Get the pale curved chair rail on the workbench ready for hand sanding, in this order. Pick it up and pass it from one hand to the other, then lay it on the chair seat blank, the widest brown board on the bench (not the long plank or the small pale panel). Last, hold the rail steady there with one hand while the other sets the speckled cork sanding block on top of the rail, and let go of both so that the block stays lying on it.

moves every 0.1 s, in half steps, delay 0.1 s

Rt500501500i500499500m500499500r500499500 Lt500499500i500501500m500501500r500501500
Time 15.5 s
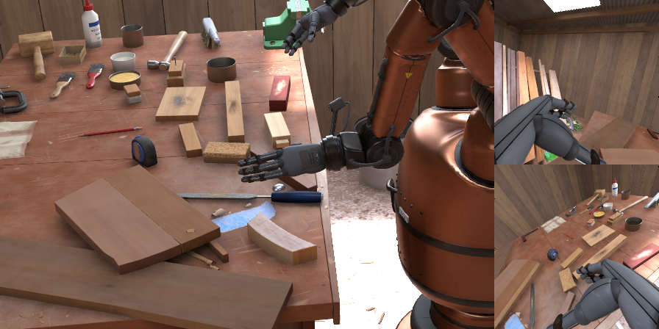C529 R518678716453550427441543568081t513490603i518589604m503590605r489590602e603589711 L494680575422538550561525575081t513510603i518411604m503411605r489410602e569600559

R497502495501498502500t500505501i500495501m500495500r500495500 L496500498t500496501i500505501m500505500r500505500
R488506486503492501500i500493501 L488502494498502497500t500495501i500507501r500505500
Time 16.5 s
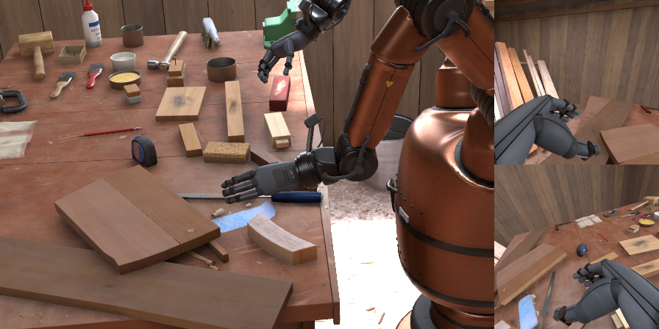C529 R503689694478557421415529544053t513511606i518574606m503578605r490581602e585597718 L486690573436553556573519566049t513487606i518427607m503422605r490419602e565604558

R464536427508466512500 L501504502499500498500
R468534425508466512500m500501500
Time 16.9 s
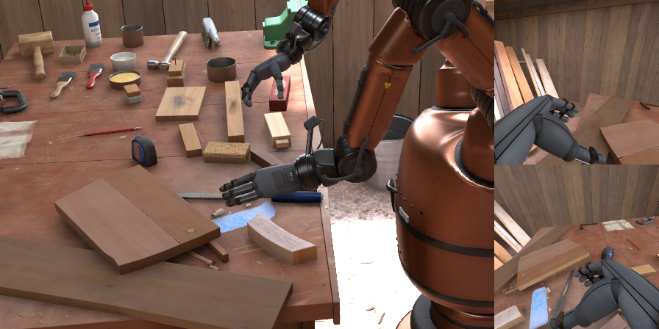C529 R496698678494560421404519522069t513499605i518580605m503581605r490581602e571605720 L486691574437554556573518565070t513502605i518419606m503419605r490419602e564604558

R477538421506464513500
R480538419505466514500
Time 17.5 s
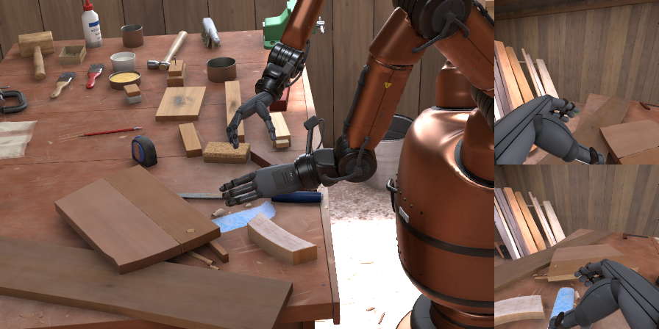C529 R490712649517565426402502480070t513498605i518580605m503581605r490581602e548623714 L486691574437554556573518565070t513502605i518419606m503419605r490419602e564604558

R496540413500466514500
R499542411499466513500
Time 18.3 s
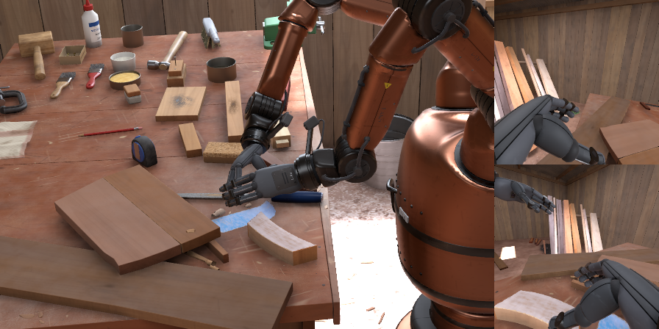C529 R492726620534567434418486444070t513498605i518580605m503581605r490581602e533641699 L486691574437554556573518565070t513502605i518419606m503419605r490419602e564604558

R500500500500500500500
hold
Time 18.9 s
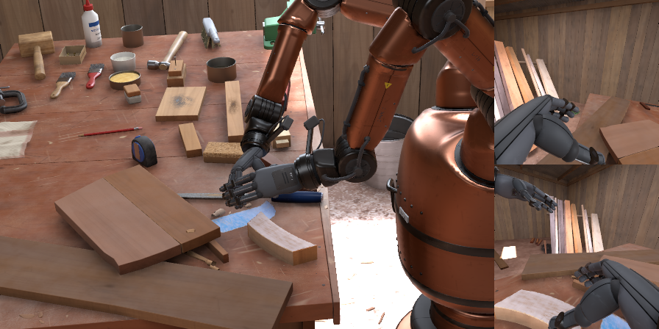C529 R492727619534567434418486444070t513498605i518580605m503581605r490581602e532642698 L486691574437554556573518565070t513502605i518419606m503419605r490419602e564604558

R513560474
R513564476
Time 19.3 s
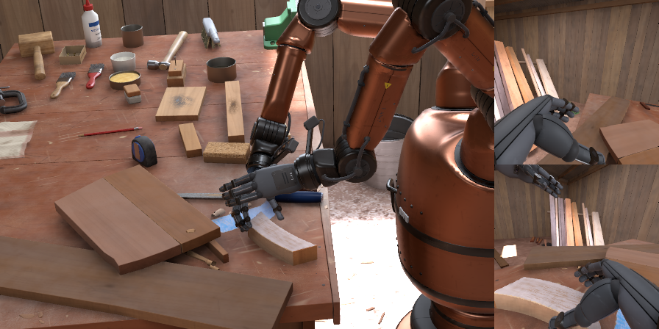C529 R494739615534567434418486444070t513498605i518580605m503581605r490581602e530653697 L486691574437554556573518565070t513502605i518419606m503419605r490419602e564604558

R504528495
R502514499
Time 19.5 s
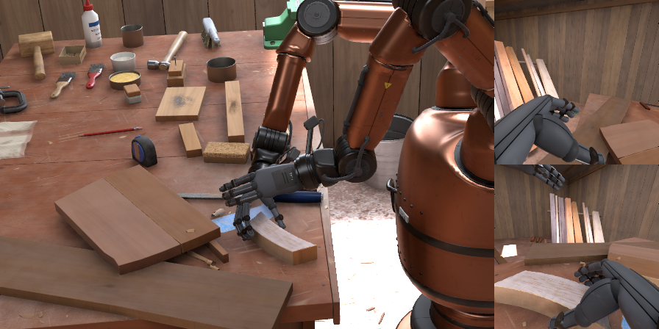C529 R495744613534567434418486444070t513498605i518580605m503581605r490581602e529658696 L486691574437554556573518565070t513502605i518419606m503419605r490419602e564604558

hold
hold
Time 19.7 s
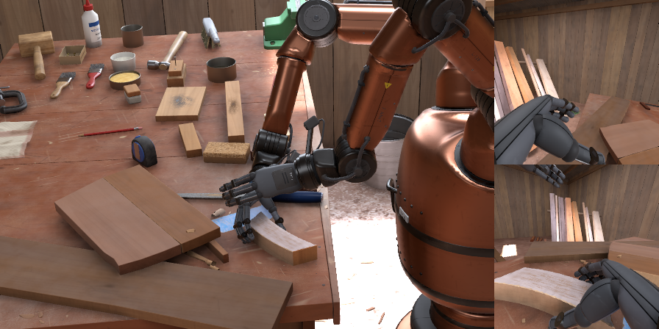C529 R495744613534567434418486444070t513498605i518580605m503581605r490581602e529659696 L486691574437554556573518565070t513502605i518419606m503419605r490419602e564604558

Ri500498500m500499500r500499500
R500500500t500510500i500488500m500488500r500488500
Ri500488500
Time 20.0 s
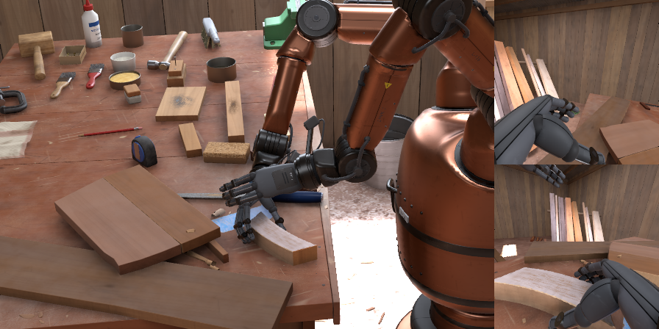C529 R495744613534567434418486444068t513499605i518579605m503580605r490580602e529659696 L486691574437554556573518565070t513502605i518419606m503419605r490419602e564604558

Rt500510500i500488500m500488500r500489500
Rt500509500i500490500m500489500r500489500
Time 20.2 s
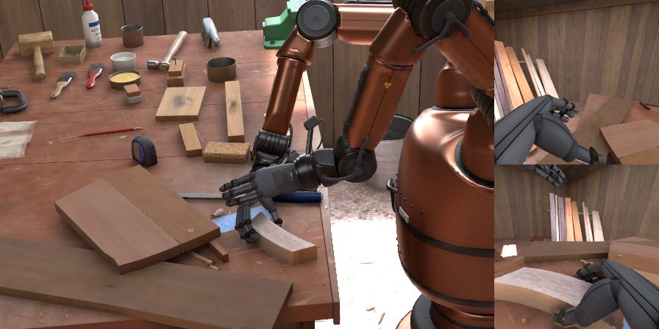C529 R495745613534567434418486444049t513507605i518568605m503569605r490569602e529659696 L486691574437554556573518565070t513502605i518419606m503419605r490419602e564604558

Rt500505500i500497500m500499500r500496500
Rt501520498i500490499m500498499
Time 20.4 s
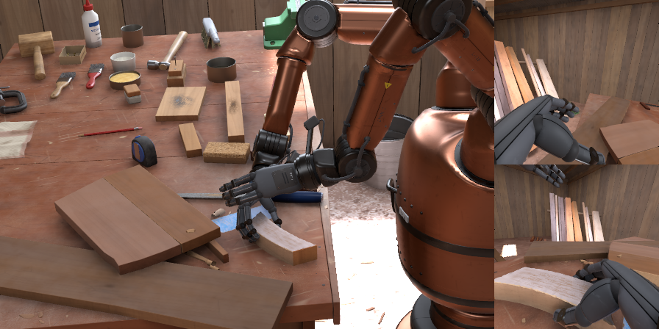C529 R495745613534567434418486444047t513507605i518567606m503567606r490565602e529659696 L486691574437554556573518565070t513502605i518419606m503419605r490419602e564604558

Rt502534492i499483496m500495497r500500499
Rt502535492i499481496m500493498r500495499
Rt503537489i499476494m500487497r500494499
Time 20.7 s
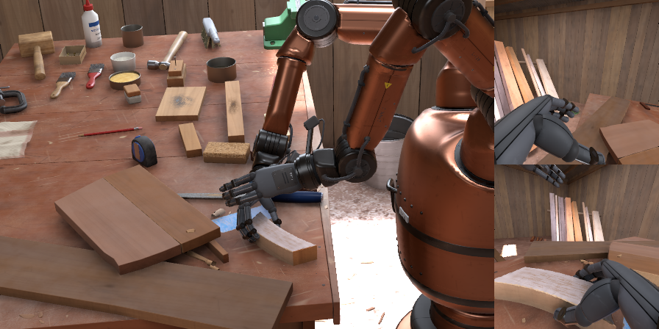C529 R495745613534567434418486444045t513510605i518567606m503567605r489566602e529659696 L486691574437554556573518565070t513502605i518419606m503419605r490419602e564604558

Rt503536489i500475494
hold
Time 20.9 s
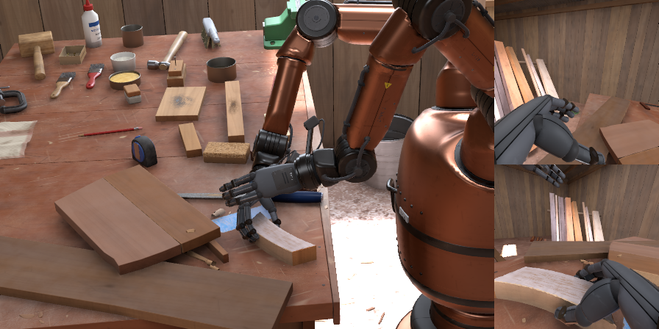C529 R495745613534567434418486444044t513510605i517567605m503567605r489565602e529659696 L486691574437554556573518565070t513502605i518419606m503419605r490419602e564604558

Rr501494499
hold
hold
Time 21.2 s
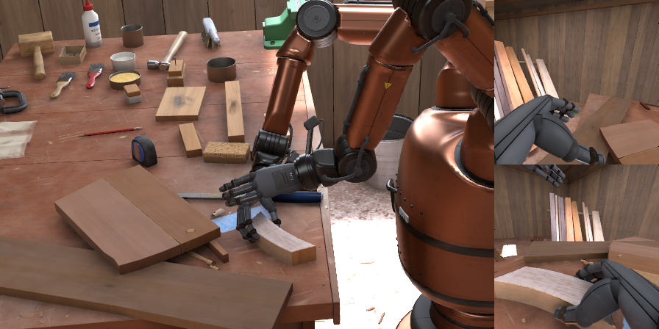C529 R495745613534567434418486444044t513509605i517566605m503566605r490564602e529659696 L486691574437554556573518565070t513502605i518419606m503419605r490419602e564604558

R500496500
R500492500
R500478500
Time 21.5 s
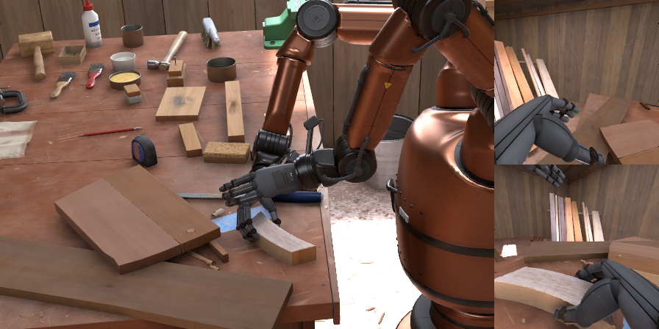C529 R495744613534567434418486444044t513509605i517566605m503565605r490564602e529659696 L486691574437554556573518565070t513502605i518419606m503419605r490419602e564604558

R500462500
R492446498500502500500
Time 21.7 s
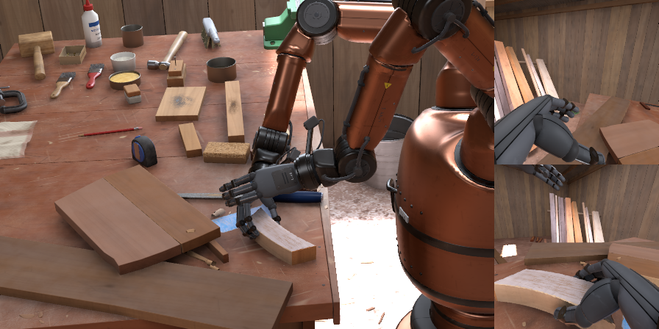C529 R495740613533568434418486444044t513509605i517566605m503565605r490564602e530655697 L486691574437554556573518565070t513502605i518419606m503419605r490419602e564604558

R481432494500504500500t501538488i500477494m501490497e506444491
R463424489500506500500
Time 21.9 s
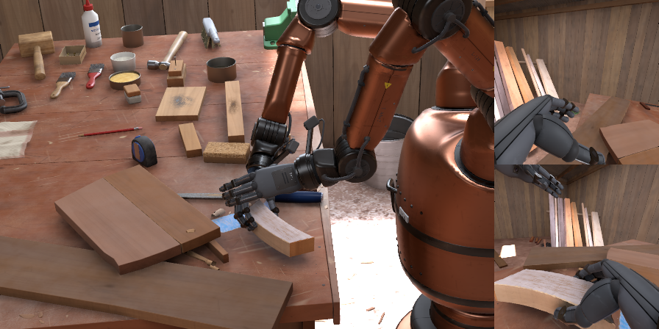C529 R493736613533568434418486445044t513509605i517566605m503565605r490564602e530653697 L486691574437554556573518565070t513502605i518419606m503419605r490419602e564604558

R447424483500508500500 L500502500
R434430478498512501500 L497510499498504497500
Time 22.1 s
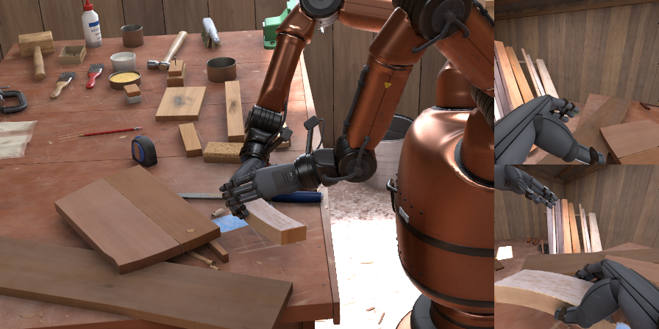C529 R489727612531568433416486447044t512509605i518566605m504565605r490564602e531646695 L486691574437554556573518565070t513502605i518419606m503419605r490419602e564604558

R425436472498514501500 L496520501497506495500
R426448466500516500500 L493530500496506491500
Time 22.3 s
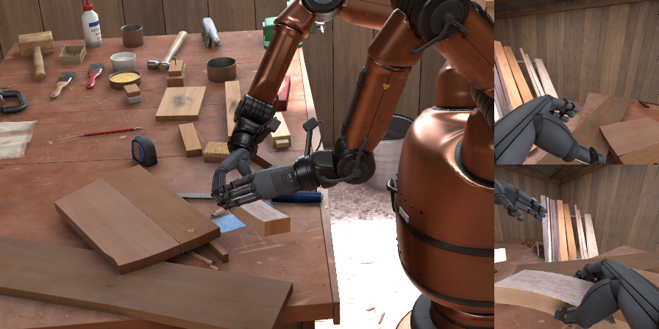C529 R481720609528568432414486451044t512509605i518566605m504565605r490564602e531642691 L485693574439555556575518564070t513502605i518419606m503419605r490419602e563605558

R431460463500516500500 L490536500495508489500
R444476468500512500500 L491534501496508491500
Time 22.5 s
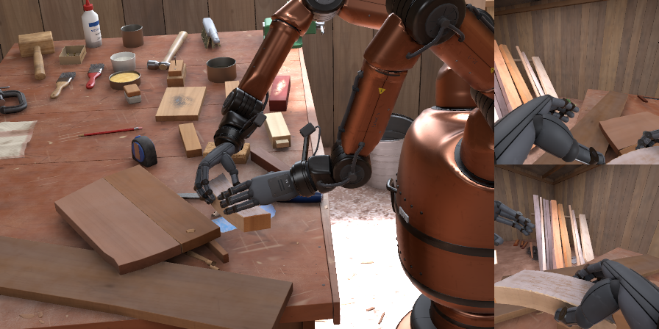C529 R473715605524568430411486456044t512509605i518566605m504565605r490564602e531641686 L484697574442558557577516562070t513502605i518419606m503419605r490419602e561606558

R461488476500508500500t504538489m500490498 L494526502497506492500
R478494486498506501500 L498514501497504495500
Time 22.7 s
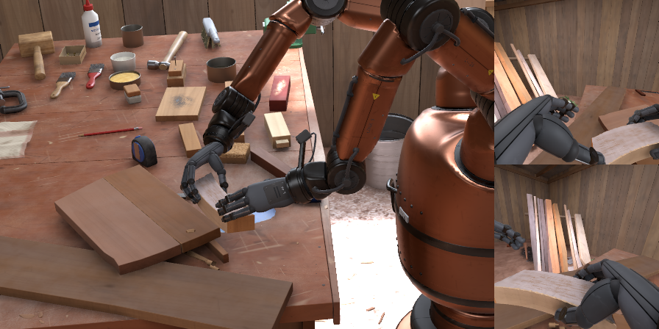C529 R467714602521568430410486459044t512509605i518566605m504565605r490564602e530641681 L484701574446561558579514559070t513502605i518419606m503419605r490419602e559608557

hold
hold
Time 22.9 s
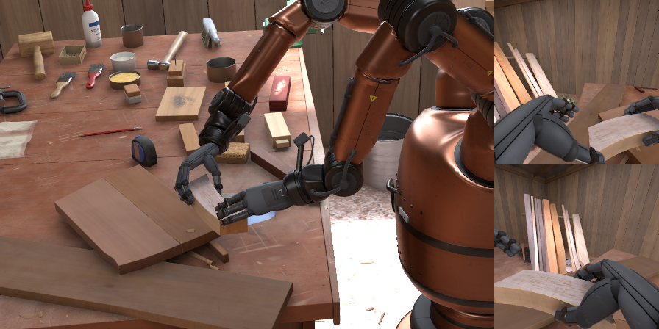C529 R465713600520568429409486461044t512509605i518566605m503565605r490564602e530642679 L483702574447562558580514558070t513502605i518419606m503419605r490419602e558609557

hold
L498500501
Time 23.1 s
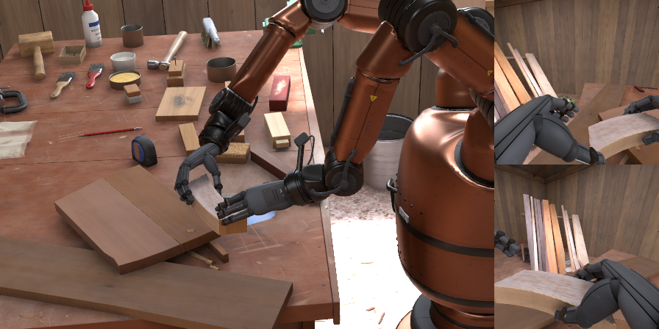C529 R465713601520568429409486461044t512509605i518566605m503565605r490564602e530643679 L483702574447562558580514558070t513502605i518419606m503419605r490419602e558609557

L495506506
L487514514
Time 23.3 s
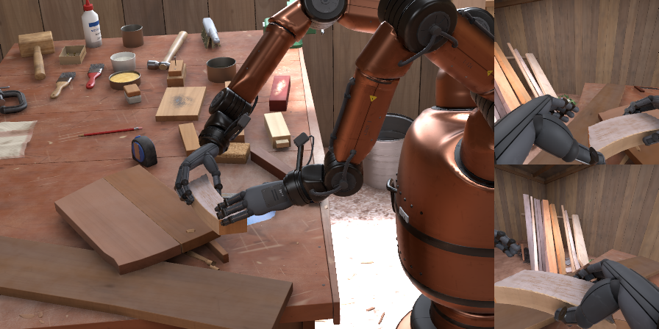C529 R465713600520568429409486461044t512509605i518566605m503565605r490564602e530643679 L483702574447562558580514558070t513502605i518419606m503419605r490419602e558609557

L478526525497500499500
L470534531
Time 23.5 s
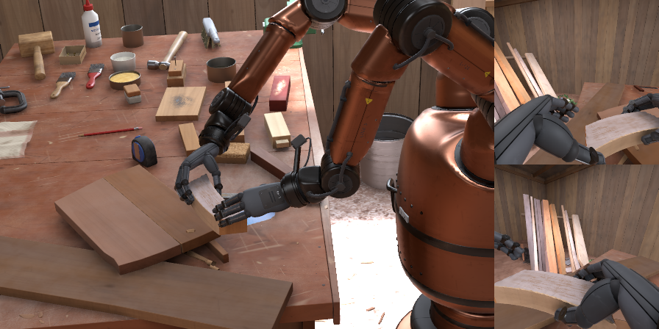C529 R465713601520568429409486461044t512509605i518566605m503565605r490564602e530643679 L481704576447563558580514558070t513502605i518419606m503419605r490419602e556611558

R500498500 L472534529497500499500
L478530525
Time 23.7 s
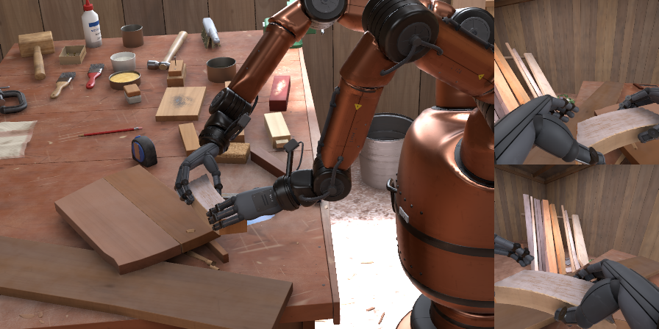C529 R465713601520568429409486461044t512509605i518566605m503565605r490564602e530643679 L478708579448563557580514558070t513502605i518419606m503419605r490419602e552614560

Rt505538489r500495500 L487520516
L494512509
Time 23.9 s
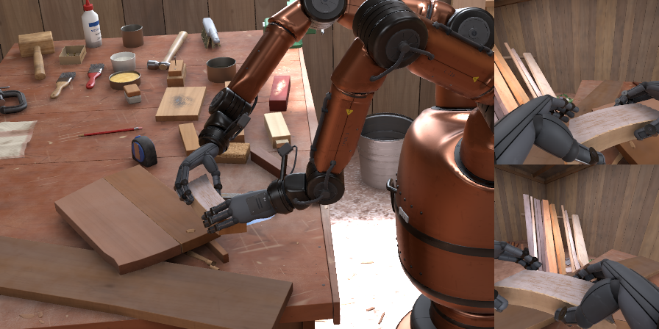C529 R465713600520568429409486461044t512509605i518566605m503565605r490564602e530643679 L476711582448564557580515558070t513502605i518419606m503419605r490419602e549617562

L498506504
hold
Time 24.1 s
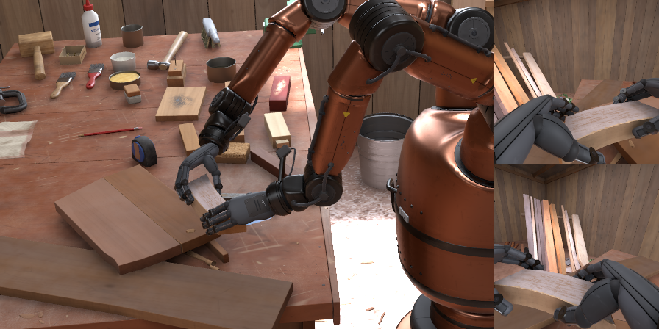C529 R465713600520568429409486461044t513509605i518566605m503565605r490564602e530643679 L475712582448564557580515558070t513502605i518419606m503419605r490419602e547618562

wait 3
L500498500
L502498499
hold
hold
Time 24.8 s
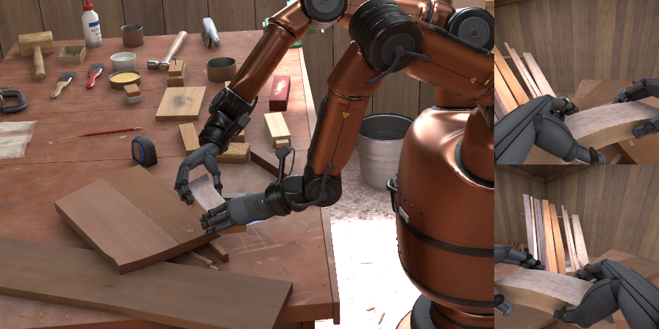C529 R465713600520568429409486461044t513509605i518566605m503565605r490564602e530643679 L475712582448564557580515558070t513502605i518419606m503419605r490419602e547619563

L500498500
hold
Lt500496500i500505500m500506500r500506500
Lt500490500i500511500m500512500r500512500
Lt500490500i500510500m500512500r500512500
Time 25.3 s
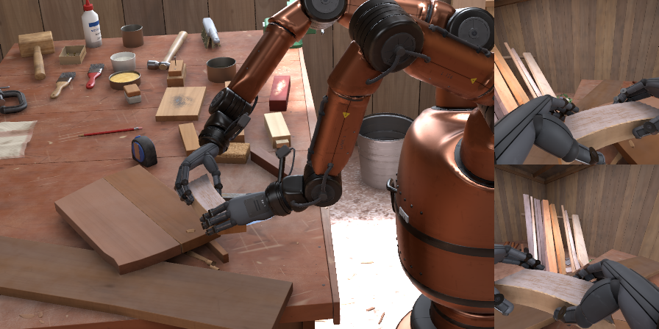C529 R465713600520568429409486461044t513509605i518566605m503565605r490564602e530643679 L475712582448564557580515558068t513501605i518420606m503421605r490420602e547619563

Lt500491500i500510500m500512500r500512500
Lt500491500i500511500m500507500r500505500
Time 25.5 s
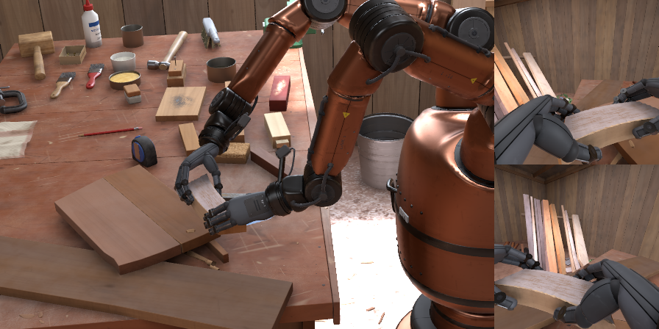C529 R465713600520568429409486461044t513509605i518566605m503565605r490564602e530643679 L475712582448564556580515558050t513493605i518430606m503431605r490431602e547619563

Lt500502500i500503500m500500499r500504500
Lt500488499i500504499m500502499
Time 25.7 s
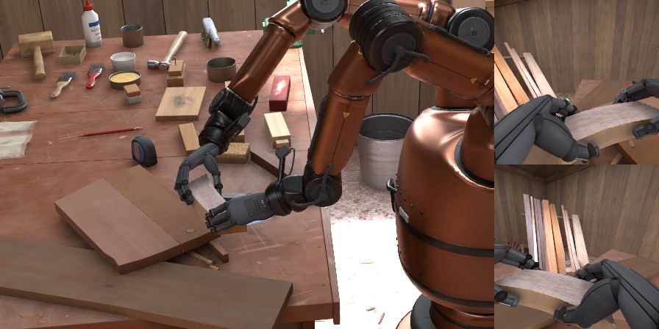C529 R465713600520568429409486461044t513509605i518566605m503565605r490564602e530643679 L475712582448564556580515558047t513493605i518433606m503434606r490435602e547619563

Lt501473495i500512498m500506498
Lt502463490i499518496m500510498r500505499
Lr500506499
Lt503463489i499523495m500515497
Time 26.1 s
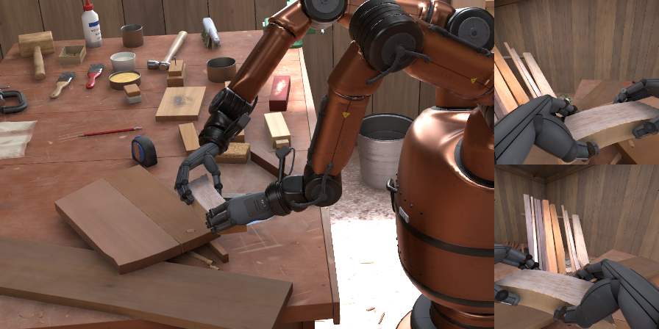C529 R465713600520568429409486461044t513509605i518566605m503565605r490564602e530643679 L475712582448564557580515558044t513490605i517432605m503433605r489435602e547619563

Li500523495
hold
Rt501529494i499483497m500493499 Lt502463488m501513497r501506499
Rt500510499i500494499m500497499r500499500
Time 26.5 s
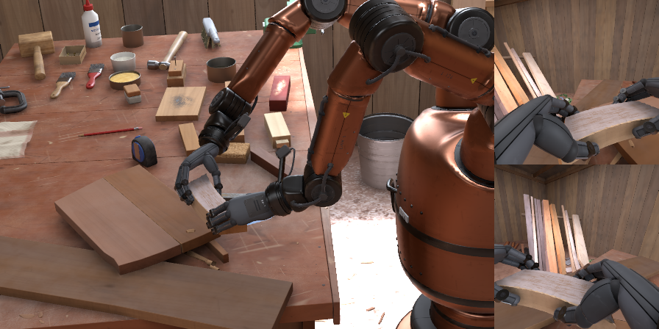C529 R465713600520568429409486461044t513509605i518566605m503565605r490564602e530643679 L475712582448564557581515557044t513490605i517433605m503434605r489436602e547619562

Rt500499500i500501500m500501500r500501500
Rt500497500i500503500m500503500r500503500
Rt501496500i500505500m500505500r500505500
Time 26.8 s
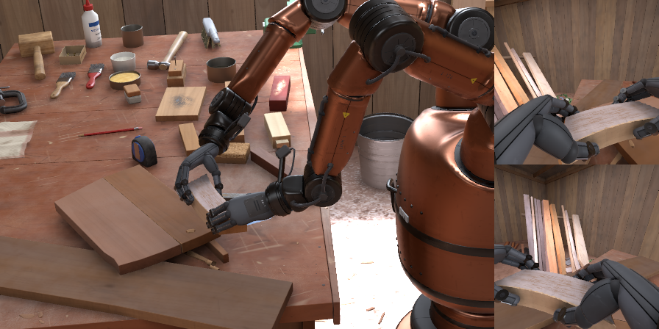C529 R465713600520568429409486461048t513506605i518567605m503566605r490565603e530643679 L475712582448564557580515558044t513490605i517433605m503434605r490436602e547619562

Rt500486499i500517500m500516500r500516500
Rt500485499i500516500m500517500r500518500
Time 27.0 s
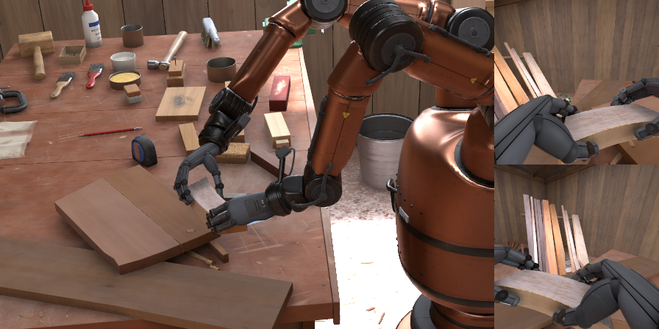C529 R465713600520567429409486461051t513505605i518569605m503568605r490567603e530642679 L475712582448564556580515558044t513491605i517433605m503435605r490436602e547619563

Rt500490499i500510500m500513500r500515499
Rt500498500i500503500
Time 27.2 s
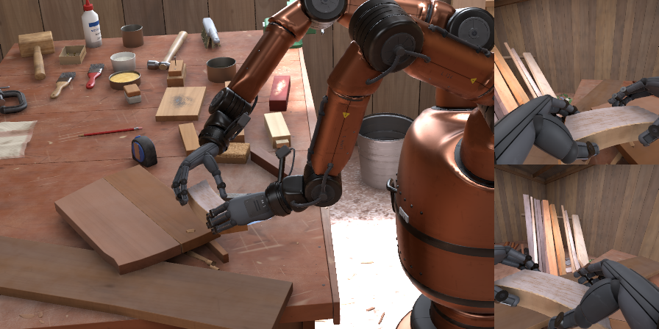C529 R465713600520567429409486461074t513495604i518582606m503580605r490579603e530642679 L475712582448564556580515558044t513491605i517433605m503435605r490436602e547619563

hold
hold
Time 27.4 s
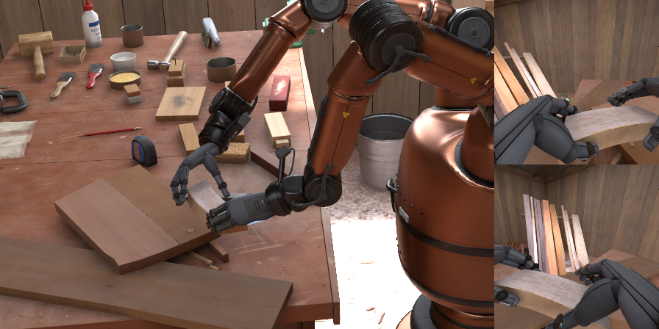C529 R465713600520567429409486461081t513492604i518585606m503585605r490585602e530642679 L475712582448564556580515558044t513491605i517433605m503435605r490436602e547619563

hold
R499498503
R498488511
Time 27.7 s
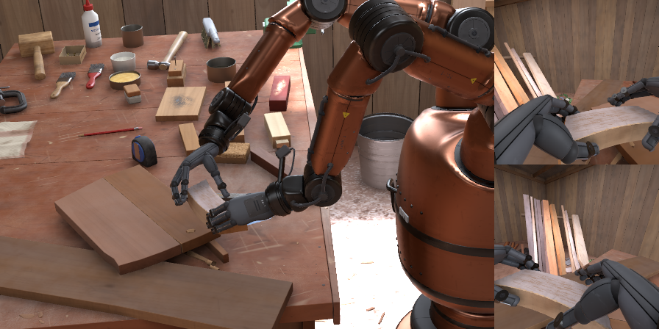C529 R465713600520567429409486461080t513492604i518584606m503586605r490586602e530642679 L475712582448564556580515558044t513491605i517433605m503435605r490436602e547619563

R495478521
R492468535502500499500 L501498502
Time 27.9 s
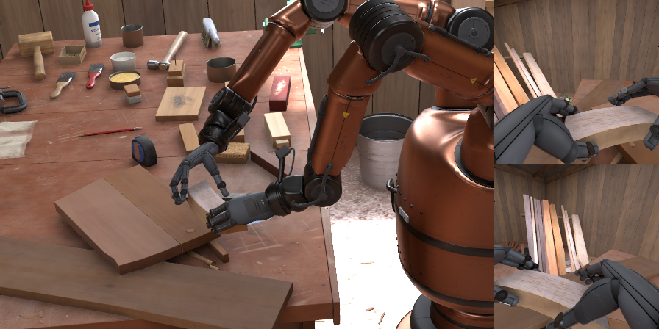C529 R465712601520567429409486461080t513492604i518584606m503586605r490586602e530642680 L475712582448564556580515558044t513491605i517433605m503435605r490436602e547619563

R488460542504498499500 L498498504
R483464549509494503500 L487502514501502502500
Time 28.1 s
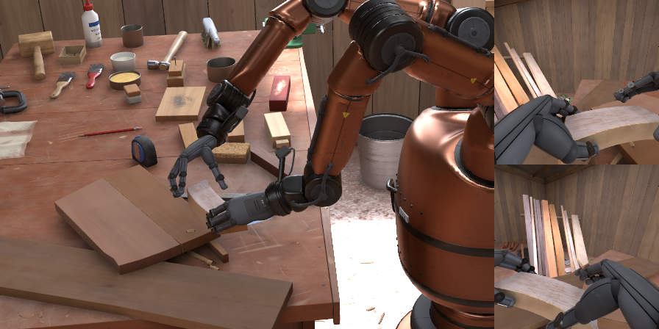C529 R464709605520568429409486461080t513492604i518584606m503586605r490586602e531639681 L475712582448564556580515558044t513491605i517433605m503435605r490436602e547619563

R477474555516488506500 L471506525501506502500
R473488560523484508500 L451512541502510499500
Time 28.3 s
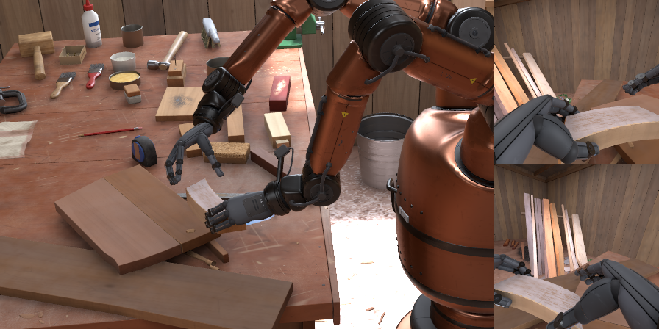C529 R461705612521571433410486458080t513493604i518584606m503586605r490586602e532635681 L473713584448564557581515557044t513491605i517433605m503435605r490436602e545620564

R474496561527482511500 L436516554502512499500
R478504564528480512500 L427518563501512502500e462544536
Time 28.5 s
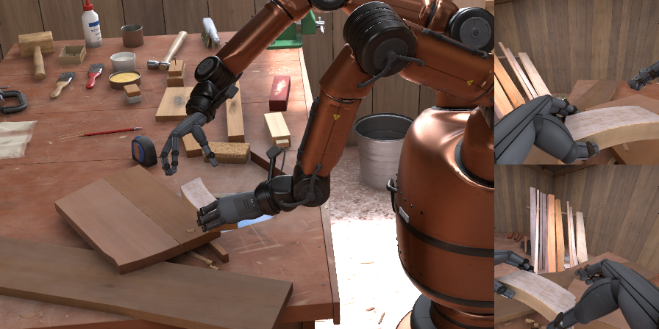C529 R459704617522576439413487453080t513493604i518584606m503586605r490586602e532635680 L469714588450564559583514554044t513491605i517434605m503435605r490436602e544622565

R482506566527480515500 L423518568501514502500e463548538
R486510568527480515500 L421518569503514501500e466554531
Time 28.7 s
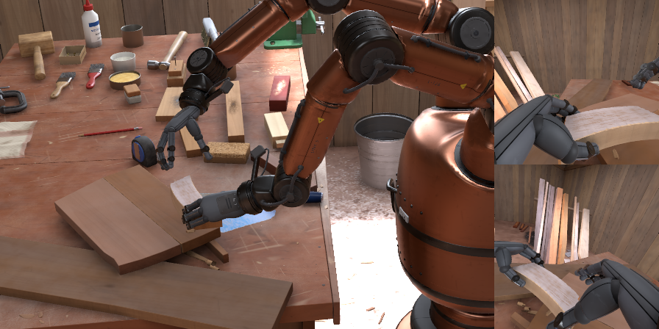C529 R456705626522584451419488443080t513493604i518584606m503586605r490586602e532636679 L458717596454563562586515549044t513491605i517434605m503435605r490436602e538629571

R492512569529480517500 L425518564503514501500e469558526
R497512570527478518500 L439514552503512501500e474552523
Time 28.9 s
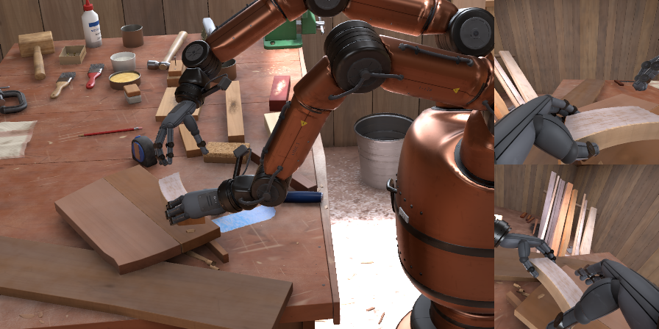C529 R454706631521589459422489438080t513493604i518584606m503586605r490586602e532637680 L452719602457563564588514546044t513491605i517434605m503435605r490436602e536632572

R500512573525478519500 L453510537501508502500e483542517
R505516574525480519500 L472504522501504502500
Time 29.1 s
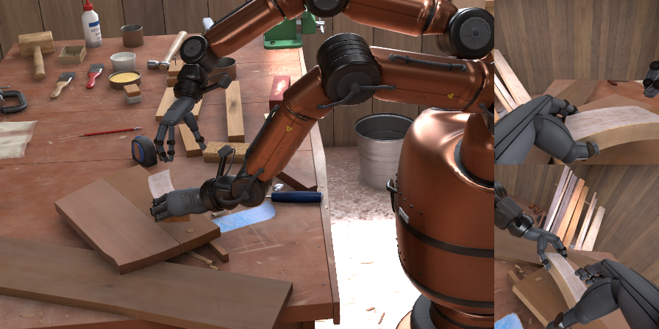C529 R454708641516595472430491429080t513493604i518584606m503586605r490586602e532637682 L444721609460563567590514541044t513491605i517434605m503435605r490436602e532640576

R508518575524480520500 L490502510
R511516575522480521500 L497498502
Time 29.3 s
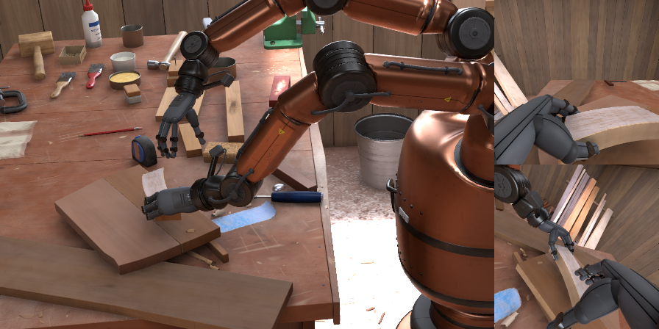C529 R454710648512597480435493425080t513493604i518584606m503586605r490586602e532636684 L441722611461563568591514539044t513491605i517434605m503435605r490436602e532642576

R512520577523480523500 L501498502
R515522577523478523500e513480532
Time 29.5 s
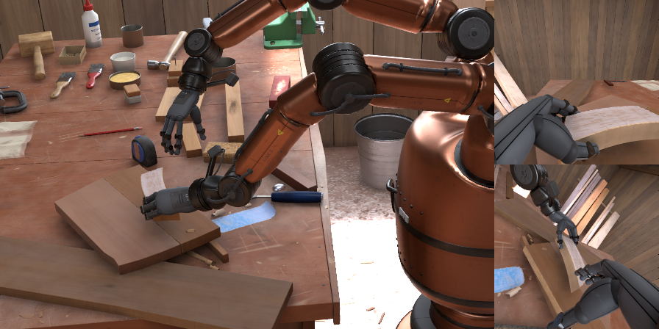C529 R454712656505599488441494419080t513493604i518584606m503586605r490586602e533634687 L441722611461562568591514539044t513491605i517434605m503435605r490436602e532642576

R519522580522478524500e513482537
R521524583520480525500e516484547
